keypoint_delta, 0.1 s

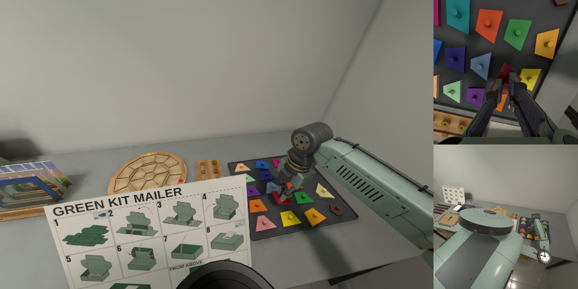R 236 476 304, 0 100 1, 43 0 -90, 11. Base. Camera 1353, 0 64 77, 100 0 0

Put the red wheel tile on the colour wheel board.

R475474509509500492494500508 B500500500
